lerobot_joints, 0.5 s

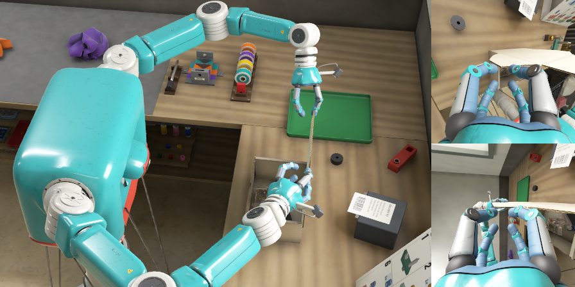R joints 78 64 -68 100 -30 17 -16, 560 -83 296, 39 91 -17, -65 14 -74, 30, tips 0 -22 123, 22 0 123, 0 21 123, -22 0 123. L joints 84 61 -66 72 -59 75 -18, 582 243 218, 12 -55 -82, 68 -56 48, 30, tips 0 22 123, 22 0 123, 0 -22 123, -22 0 123. Torso joints 420. Base. Camera 487 -1188 1454, -8 72 -69, 99 11 -1
{"right_j1.pos": 78.4, "right_j2.pos": 64.0, "right_j3.pos": -68.2, "right_j4.pos": 100.3, "right_j5.pos": -30.4, "right_j6.pos": 17.0, "right_j7.pos": -16.2, "right_grip.pos": 23, "right_thumb_x.pos": 0.0, "right_thumb_y.pos": -21.8, "right_thumb_z.pos": 123.2, "right_index_x.pos": 21.6, "right_index_y.pos": 0.0, "right_index_z.pos": 123.2, "right_middle_x.pos": 0.0, "right_middle_y.pos": 21.2, "right_middle_z.pos": 123.2, "right_ring_x.pos": -21.7, "right_ring_y.pos": 0.0, "right_ring_z.pos": 123.2, "left_j1.pos": 84.3, "left_j2.pos": 61.5, "left_j3.pos": -66.4, "left_j4.pos": 71.5, "left_j5.pos": -59.1, "left_j6.pos": 75.2, "left_j7.pos": -17.9, "left_grip.pos": 24, "left_thumb_x.pos": 0.0, "left_thumb_y.pos": 21.7, "left_thumb_z.pos": 123.0, "left_index_x.pos": 21.5, "left_index_y.pos": 0.0, "left_index_z.pos": 123.2, "left_middle_x.pos": 0.0, "left_middle_y.pos": -21.6, "left_middle_z.pos": 122.7, "left_ring_x.pos": -21.9, "left_ring_y.pos": 0.0, "left_ring_z.pos": 123.2, "t1.pos": 420.0, "forward.pos": 0.0, "left.pos": 0.0, "turn_left.pos": 0.0}

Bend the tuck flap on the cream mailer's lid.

{"right_j1.pos": 81.8, "right_j2.pos": 54.9, "right_j3.pos": -71.4, "right_j4.pos": 94.0, "right_j5.pos": -35.1, "right_j6.pos": 14.4, "right_j7.pos": -19.0, "right_grip.pos": 23, "right_thumb_x.pos": 0.0, "right_thumb_y.pos": -21.6, "right_thumb_z.pos": 123.5, "right_index_x.pos": 22.2, "right_index_y.pos": 0.0, "right_index_z.pos": 123.2, "right_middle_x.pos": 0.0, "right_middle_y.pos": 21.2, "right_middle_z.pos": 123.2, "right_ring_x.pos": -22.2, "right_ring_y.pos": 0.0, "right_ring_z.pos": 123.2, "left_j1.pos": 84.4, "left_j2.pos": 61.5, "left_j3.pos": -66.4, "left_j4.pos": 71.5, "left_j5.pos": -59.1, "left_j6.pos": 75.2, "left_j7.pos": -17.9, "left_grip.pos": 24, "left_thumb_x.pos": 0.0, "left_thumb_y.pos": 22.0, "left_thumb_z.pos": 122.8, "left_index_x.pos": 22.2, "left_index_y.pos": 0.0, "left_index_z.pos": 122.7, "left_middle_x.pos": 0.0, "left_middle_y.pos": -22.0, "left_middle_z.pos": 122.8, "left_ring_x.pos": -21.8, "left_ring_y.pos": 0.0, "left_ring_z.pos": 123.2, "t1.pos": 420.0, "forward.pos": 0.1, "left.pos": 0.0, "turn_left.pos": 0.0}
